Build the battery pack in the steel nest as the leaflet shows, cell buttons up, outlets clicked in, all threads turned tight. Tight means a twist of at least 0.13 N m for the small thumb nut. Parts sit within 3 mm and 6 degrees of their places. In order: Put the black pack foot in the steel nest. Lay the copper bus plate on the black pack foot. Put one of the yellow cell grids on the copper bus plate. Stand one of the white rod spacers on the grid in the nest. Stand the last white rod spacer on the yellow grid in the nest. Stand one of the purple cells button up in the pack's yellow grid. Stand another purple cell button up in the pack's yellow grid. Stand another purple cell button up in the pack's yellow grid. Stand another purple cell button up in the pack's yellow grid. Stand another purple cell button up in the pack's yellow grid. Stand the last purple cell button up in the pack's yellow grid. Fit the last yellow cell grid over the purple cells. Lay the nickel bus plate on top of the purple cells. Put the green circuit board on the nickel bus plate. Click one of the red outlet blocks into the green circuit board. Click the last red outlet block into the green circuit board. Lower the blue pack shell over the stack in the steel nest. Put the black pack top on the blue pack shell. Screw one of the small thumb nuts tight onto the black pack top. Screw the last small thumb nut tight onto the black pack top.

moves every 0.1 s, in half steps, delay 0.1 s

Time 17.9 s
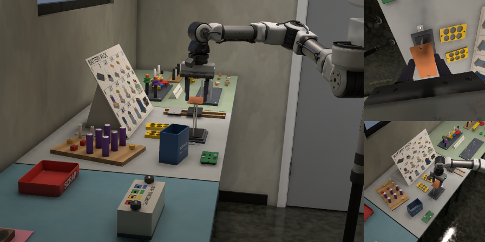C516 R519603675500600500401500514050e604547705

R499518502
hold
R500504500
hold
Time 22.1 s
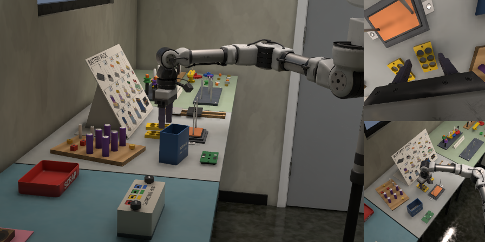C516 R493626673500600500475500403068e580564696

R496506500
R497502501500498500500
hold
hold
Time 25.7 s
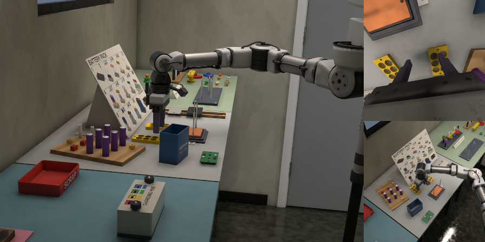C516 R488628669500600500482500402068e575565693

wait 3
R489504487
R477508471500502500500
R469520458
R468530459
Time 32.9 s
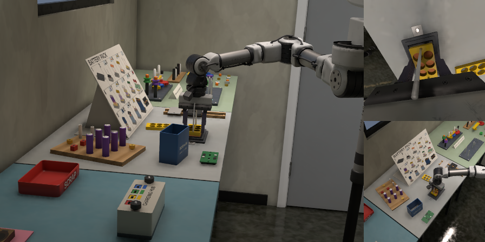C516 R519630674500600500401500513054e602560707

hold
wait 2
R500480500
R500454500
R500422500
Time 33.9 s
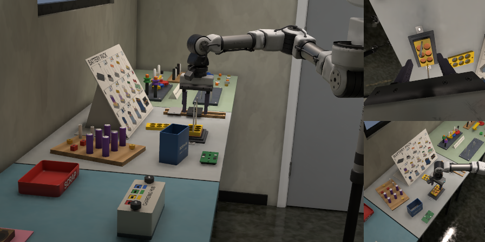C516 R519610674499600500401499513062e604550706

R501436498
R500468500
hold
R500500500
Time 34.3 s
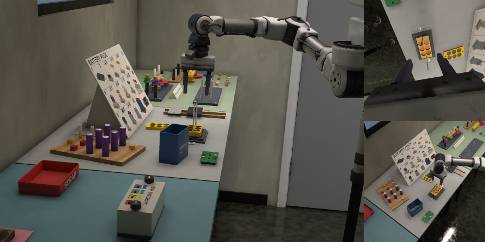C516 R519596674499600500401499513062e604543704

hold
B501500500
B507496497
B518489492
B531480486
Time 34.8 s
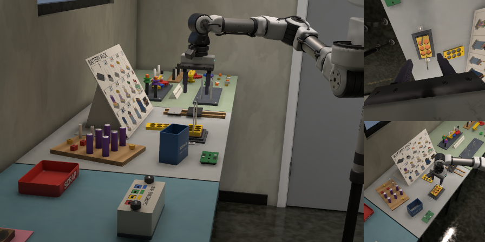C516 R519596675499600500401499514062e603543705

B542473481
B549468478
B553466477
B552467478
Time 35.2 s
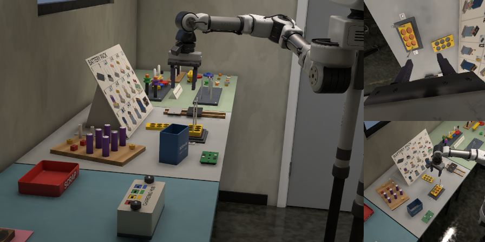C516 R506596694499600500402499518062e592543719

B547470480
B538476483
B526483488
B513492494
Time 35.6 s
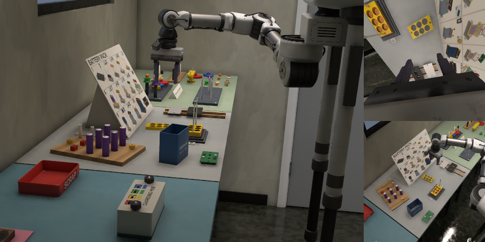C516 R491596718500600500403500524062e579543738

hold
hold
hold
hold
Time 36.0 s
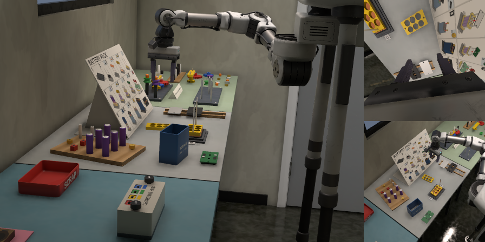C516 R489596722500600500403500525062e577543741

hold
hold
R510500478500500500464
R514500450500498500500
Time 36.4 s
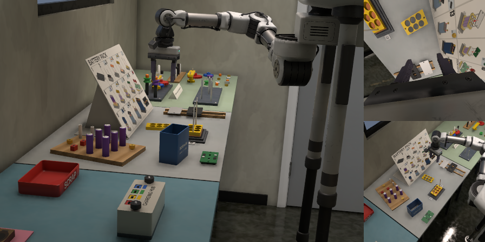C516 R489596722500600500403500525062e577543741

R502498414500494500500
R478496390500492500500
R458498377500490500500
R444502378500490500500
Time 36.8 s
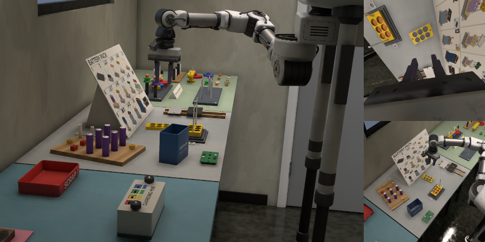C516 R489596706499600500402499522028e573541740

R436504380498490499500
R430506383498490499500
R423508387500490500500
R418512391500490500500
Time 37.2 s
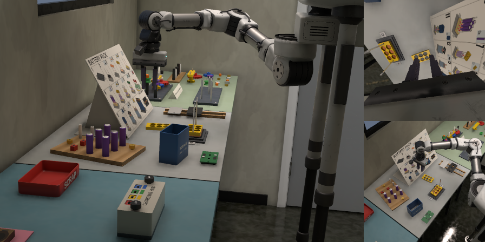C516 R476596682500600500401500515026e552540731

R416518396499490502500
R413524402499492502500
R406532409499492502500
R404542417500490500500
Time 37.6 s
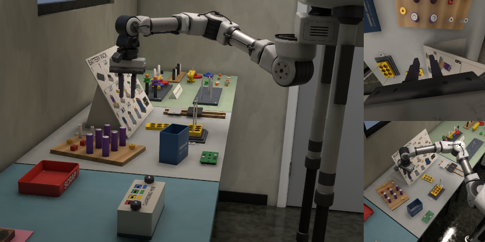C516 R459600660500600500400500508026e531543715

R412552440500492500500
R424554465501494503500
R442548489
R461540501
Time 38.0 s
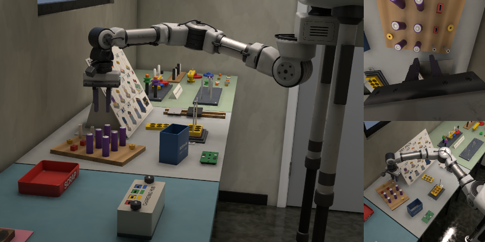C516 R441609646501600500400501503026e516550697

R477528508
R489518508
R495508504
hold
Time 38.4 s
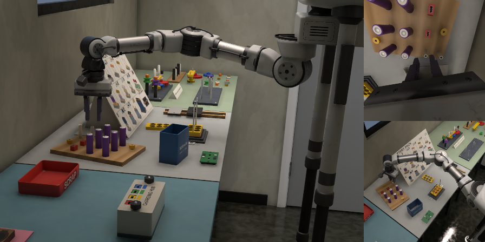C516 R436615647500600500400500502026e513554693

hold
hold
hold
R496518503
R494536503498500499500
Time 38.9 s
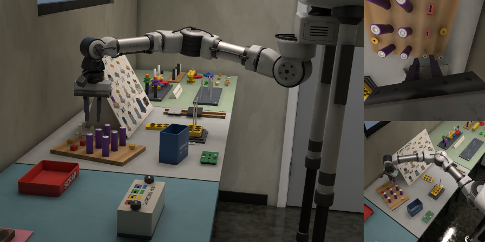C516 R436616647499600500400499502026e513555693

R496546503
R500540500
R500524500
hold
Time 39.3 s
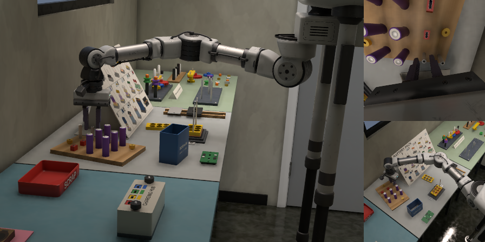C516 R435624647500600500400500502026e513559693

hold
R500498500500500500474
hold
hold
hold
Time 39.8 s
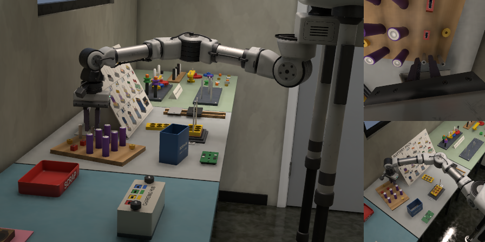C516 R435625647500600500400500502014e512559693

hold
hold
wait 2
R500482500
R502462501
